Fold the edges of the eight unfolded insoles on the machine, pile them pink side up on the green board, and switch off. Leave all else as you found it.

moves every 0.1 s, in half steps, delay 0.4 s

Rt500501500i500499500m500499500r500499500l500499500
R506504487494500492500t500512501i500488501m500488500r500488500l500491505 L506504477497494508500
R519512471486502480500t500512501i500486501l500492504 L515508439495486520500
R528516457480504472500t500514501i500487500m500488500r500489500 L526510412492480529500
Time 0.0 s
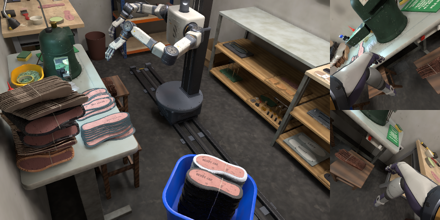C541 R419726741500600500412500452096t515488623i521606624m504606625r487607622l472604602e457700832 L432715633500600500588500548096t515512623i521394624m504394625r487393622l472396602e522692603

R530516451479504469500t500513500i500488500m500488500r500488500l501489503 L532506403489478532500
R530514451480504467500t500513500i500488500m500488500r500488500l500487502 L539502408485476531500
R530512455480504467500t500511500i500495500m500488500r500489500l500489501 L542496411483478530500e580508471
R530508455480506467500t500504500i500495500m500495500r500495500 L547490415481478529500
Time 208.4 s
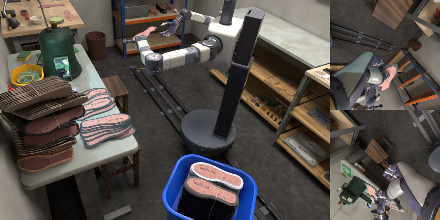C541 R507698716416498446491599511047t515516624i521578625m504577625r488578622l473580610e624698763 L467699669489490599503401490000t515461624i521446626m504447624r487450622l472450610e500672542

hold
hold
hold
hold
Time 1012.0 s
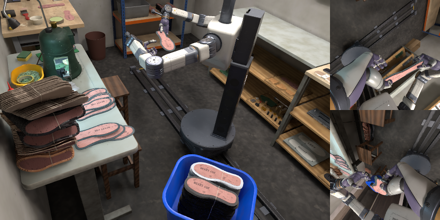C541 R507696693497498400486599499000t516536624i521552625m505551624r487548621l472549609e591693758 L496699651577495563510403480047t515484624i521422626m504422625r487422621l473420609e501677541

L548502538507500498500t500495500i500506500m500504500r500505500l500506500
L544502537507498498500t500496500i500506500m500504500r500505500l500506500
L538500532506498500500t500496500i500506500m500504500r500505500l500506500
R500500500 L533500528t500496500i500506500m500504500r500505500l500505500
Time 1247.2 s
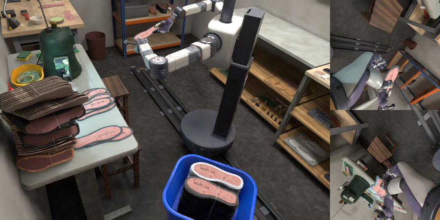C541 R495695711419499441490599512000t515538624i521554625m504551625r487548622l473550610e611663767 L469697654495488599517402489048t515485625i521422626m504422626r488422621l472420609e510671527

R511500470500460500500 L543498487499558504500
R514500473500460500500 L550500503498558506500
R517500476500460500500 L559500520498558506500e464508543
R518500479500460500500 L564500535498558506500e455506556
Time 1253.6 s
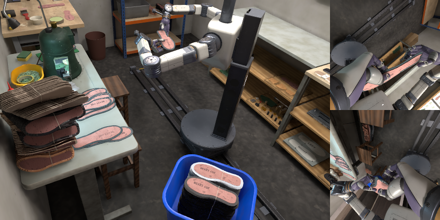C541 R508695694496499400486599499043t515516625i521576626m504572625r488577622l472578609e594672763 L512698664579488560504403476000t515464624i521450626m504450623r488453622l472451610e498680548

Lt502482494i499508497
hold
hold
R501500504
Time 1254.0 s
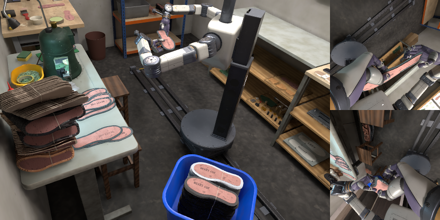C541 R508695694496499400486599499047t515516625i521577626m504578626r488578622l473581609e594672763 L512698664579488560504403476000t515464624i521450626m504450623r488453622l472451610e498680548

R500500523
R501500545
R504500556
R503502558 L499498497500498500500
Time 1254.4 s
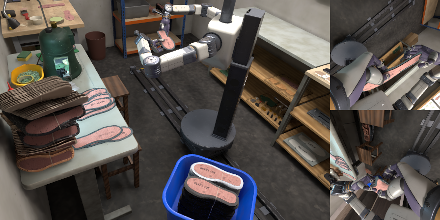C541 R508695694496499400486599499047t515516625i521577626m504578626r488578622l473581609e594672763 L512698664579488560504403476000t515464625i520449626m504450623r488453622l472451610e498680548

R503500558 L486494478500478500500e519484458
R502500554 L471488456498458499500e539470418
R501498534 L460484439498446499500
L453482433498444499500
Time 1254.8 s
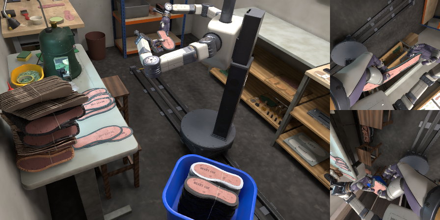C541 R508695701496499400486599499047t515516625i521577626m504578626r488578622l473581609e596673763 L512698664579488560504403476000t515464625i520449626m504450623r488453622l472451610e498680548

R500500500 L442484429498442499500
L435486426498444499500
L430488423498444499500
L425490419498444499500
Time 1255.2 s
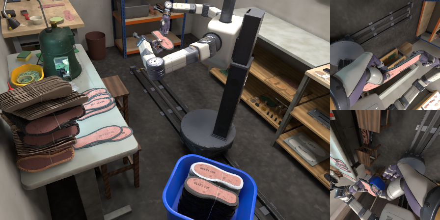C541 R508695711496499400486599499047t515516625i521577626m504578626r488578622l473581609e598673764 L506697657563489577509403478000t515464625i520449626m504450623r488453622l472451610e504676535

L420492413498444499500
L417494410498446499500
L416494407498448499500
L416494407499448497500
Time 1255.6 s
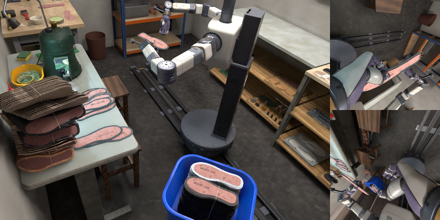C541 R508695711496499400486599499047t515516625i521577626m504578626r488578622l473581609e598673764 L492694644529490595516403484000t515464625i520449626m504450623r488453622l472451610e518670519

L418496406499450497500
L420498407499452497500
L422500403498452499500
L422500403498454499500
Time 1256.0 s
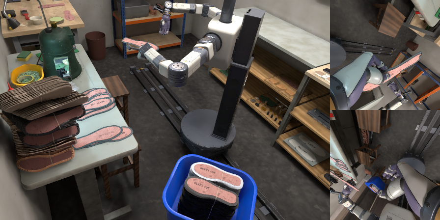C541 R508695711496499400486599499047t515516625i521577626m504578626r488578622l473581609e598673764 L472692623487491599520402494000t515463625i520449626m504450623r488453622l472451610e534664508

L422502401499454497500e518498489
L424502402501454498500
L425500400501454498500
L428504397499454497500
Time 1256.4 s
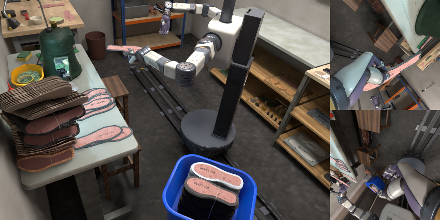C541 R508695711496499400486599499047t515516625i521577626m504578626r488578622l473581609e598673764 L457692607459492591520402500000t515463625i520449626m504450623r488453622l472451610e539662505

L430504397499454497500
L432506398501454498500
L432506398501452498500
L432506396501452498500
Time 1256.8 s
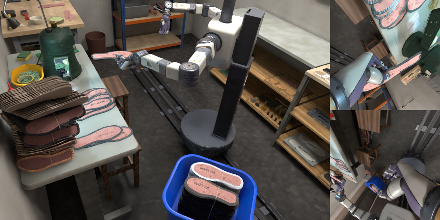C541 R508695711496499400486599499047t515516625i521577626m504578626r488578622l473581609e598673764 L439692583430493571517402507000t515463625i520449626m504450623r488453622l472451610e543661504

L433508394501452498500
L435510395501450498500i500508497m500502499r500503498
L435512395501450498500
L437512395501448498500
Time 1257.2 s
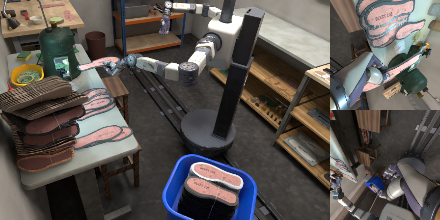C541 R508695711496499400486599499047t515516625i521577626m504578626r488578622l473581609e598673764 L426693565413494550513402511000t515463625i520449626m504450623r488453622l472451610e541662504

L437514395501446498500
L443514402501448498500
L463510436501464498500
L487506476
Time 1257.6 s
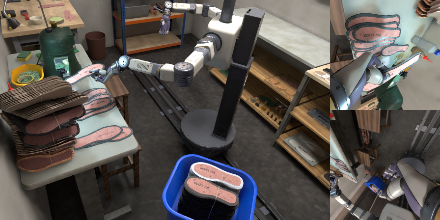C541 R508695711496499400486599499047t515516625i521577626m504578626r488578622l473581609e598673764 L411695539401495514507401515000t516463625i521449626m504450623r487453621l472451610e533664508

L499500497
hold
Lt501482494i499507498r500502499
hold
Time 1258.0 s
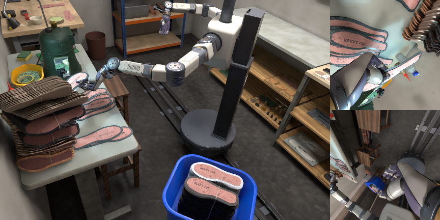C541 R508695711496499400486599499047t515516625i521577626m504578626r488578622l473581609e598673764 L402698522401496486502401516000t516463625i521449626m504450623r487453621l472451610e526667513

hold
Li499510496
hold
hold
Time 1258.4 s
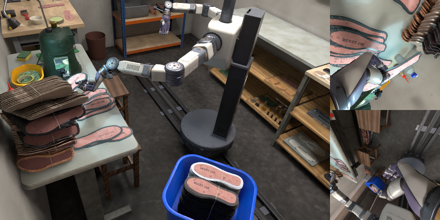C541 R508695711496499400486599499047t515516625i521577626m504578626r488578622l473581609e598673764 L401698522401496485501401515000t516463625i521448626m504450623r487453621l472451610e526667513

L477500492500498500500
L453500482500496500500
L438502476500496500500e449508537
L439502475500494500500
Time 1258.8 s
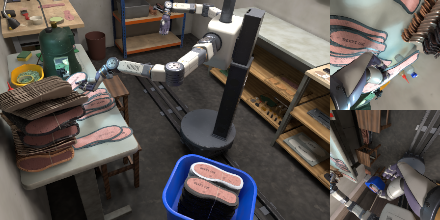C541 R508695711496499400486599499047t515516625i521577626m504578626r488578622l473581609e598673764 L401698522401496485501401515000t516462624i521447626m504449623r487453621l472451610e526667513

L441498475500492500500
L440500477500490500500
L438502483500482500500
L440502490500476500500t500485494i500511496m501503499
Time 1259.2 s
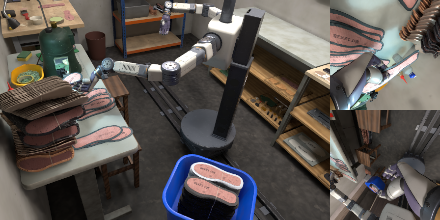C541 R508695711496499400486599499047t515516625i521577626m504578626r488578622l473581609e598673764 L394698519401497483501401515000t516462624i521447626m504449623r487453621l472451610e520669517

R499500502 L461500497500482500500
hold
hold
hold
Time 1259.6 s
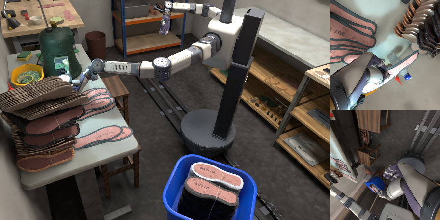C541 R508695711496499400486599499047t515516625i521577626m504578626r488578622l473581609e598673764 L381698513404496474499401515000t516462624i521447626m504449623r487453621l472451610e505671534

L500502500
hold
hold
L499500502
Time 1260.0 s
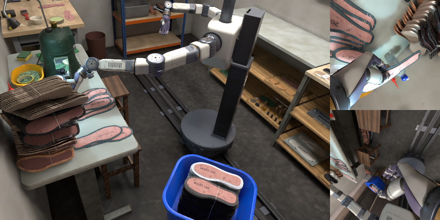C541 R508695711496499400486599499047t515516625i521577626m504578626r488578622l473581609e598673764 L377698513405496468499401515000t516462624i523447626m505449624r487453621l472451610e502671538

hold
hold
hold
hold
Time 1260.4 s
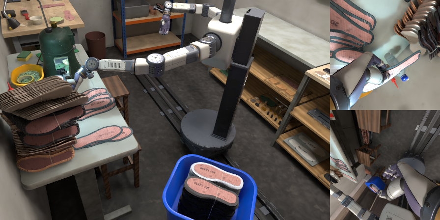C541 R508695711496499400486599499047t515516625i521577626m504578626r488578622l473581609e598673764 L377698513405496468499401515000t516462624i523447626m505450624r487453621l472451610e502671538

hold
L501500504500496500500
L502500511500494500500
L503500516500494500500
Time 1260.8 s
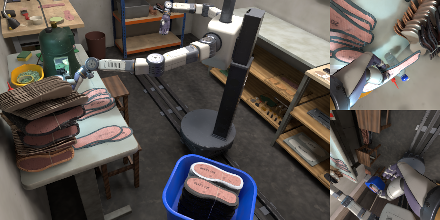C541 R508695711496499400486599499047t515516625i521577626m504578626r488578622l473581609e598673764 L377698513405496468499401515000t516462624i523447626m505450624r487453621l472451610e502671538

L504500514500494500500
L502502511500492500500
L503504510t499484494m500504498r501503499
L501508509500496500500
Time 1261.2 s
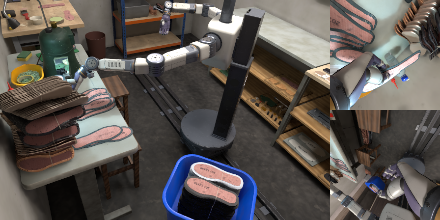C541 R508695711496499400486599499047t515516625i521577626m504578626r488578622l473581609e598673764 L377698515406497466498401515000t516462624i523447626m505450624r487453621l472451610e502671539

L502506507500496500500
L502504511500494500500
L504500512499494502500
L504500514499494502500
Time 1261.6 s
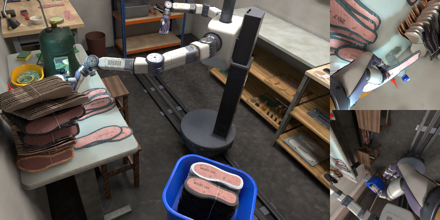C541 R508695711496499400486599499047t515516625i521577626m504578626r488578622l473581609e598673764 L378699517407497462498401515000t516462624i523447626m505450624r487453622l472451610e501672539

L502500511500494500500
L502500513500492500500
L504500512500492500500
L503500516500492500500
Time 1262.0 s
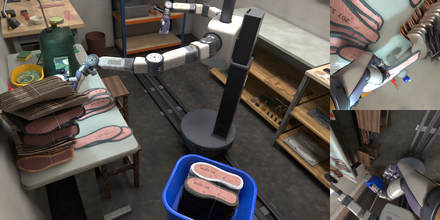C541 R508695711496499400486599499047t515516625i521577626m504578626r488578622l473581609e598673764 L379699519409496459498401515000t516462624i523447626m505450624r487453622l472451610e501672540

L504500514500492500500
L504500514500492500500
L505500510500492500500
L507498511
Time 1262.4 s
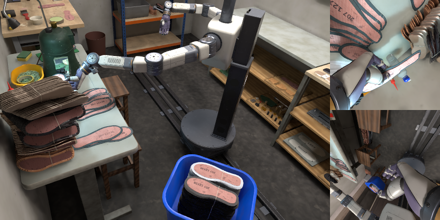C541 R508695711496499400486599499047t515516625i521577626m504578626r488578622l473581609e598673764 L379699521411496454497401515000t516462624i523447626m505450624r487453622l472451610e500672542

L510500508r502504498
L512500502500496500500
L513500500500494500500
L513498500500494500500
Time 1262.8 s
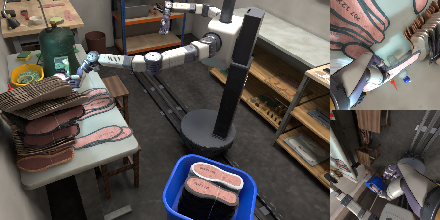C541 R508695711496499400486599499047t515516625i521577626m504578626r488578622l473581609e598673764 L380699523414496449496401515000t516463624i523448626m505450624r487453622l472451610e499672544

L511500498500496500500
L510500495
L508500494500504500500
L505500493500514500500
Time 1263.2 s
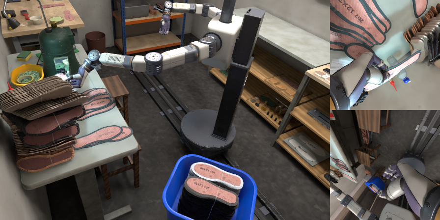C541 R508695711496499400486599499047t515516625i521577626m504578626r488578622l473581609e598673764 L382699524415496448496401515000t516463624i523448626m505450624r488453622l472451610e499672542

L500500489500524500500
L496500488500528500500
L493500489502530501500
L490500492502532501500
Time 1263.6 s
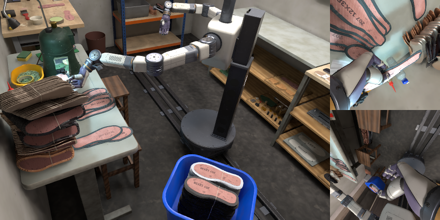C541 R508695711496499400486599499047t515516625i521577626m504578626r488578622l473581609e598673764 L384699523415496447495401515000t516463624i523448626m505450624r488453622l472451610e501672540

L491500495500532500500
L494500498500528500500
L498500499500524500500
L501500503500520500500
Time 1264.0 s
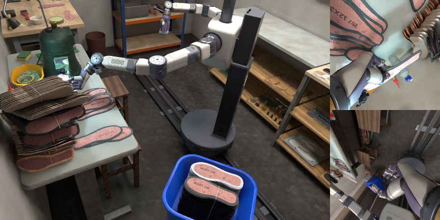C541 R508695711496499400486599499047t515516625i521577626m504578626r488578622l473581609e598673764 L383699522408496462498401515000t516463624i523448626m505450624r488453622l472451610e505672533

L502500505500518500500
L504500508500518500500
L504500508500518500500
L506498508500514500500t500484494m500504497
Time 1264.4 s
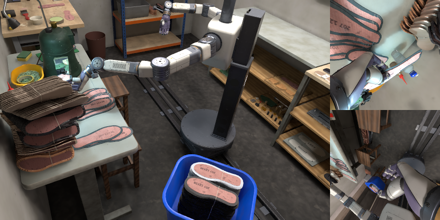C541 R508695711496499400486599499047t515516625i521577626m504578626r488578622l473581609e598673764 L382699522402496483501401515000t516463624i523448626m505450623r488453622l472451610e509671528

L505498510500512500500
L505500510500512500500
L507500509500510500500
L507500509500510500500
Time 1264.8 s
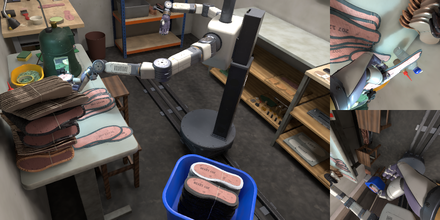C541 R508695711496499400486599499047t515516625i521577626m504578626r488578622l473581609e598673764 L382699524400496493503401515000t516463624i523448626m505450623r488453622l472451610e511671526

L507500511500510500500
L505500510500510500500
L505500510500512500500
L503500510500516500500
